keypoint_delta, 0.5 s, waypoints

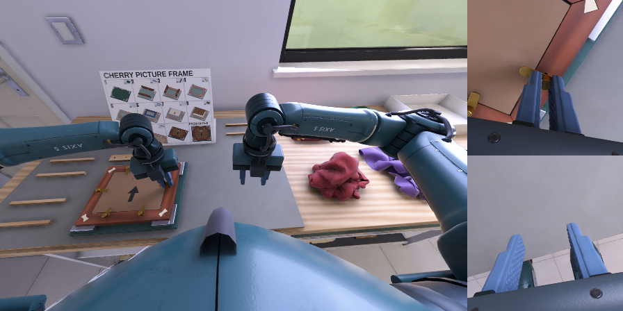R 54 368 241, 0 100 0, 100 0 -3, 46. L -214 426 270, 0 100 0, 95 0 32, 10. Base. Head -4 48. Camera 1320, 0 74 67, 100 0 0

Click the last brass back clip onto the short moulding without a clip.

R500500500 L500503500491501496509501503 B500500500
